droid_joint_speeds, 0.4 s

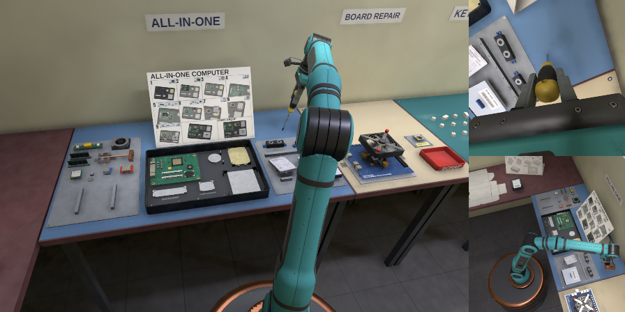R joints 15 15 79 13 88 80, 790 -140 163, 2 23 -97, 100 -10 -1, 32. Camera -293 213 786, 75 -8 -65, -7 -100 3

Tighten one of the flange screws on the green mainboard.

[0.00, 0.01, -0.17, 0.00, 0.16, 0.03, 0.74]
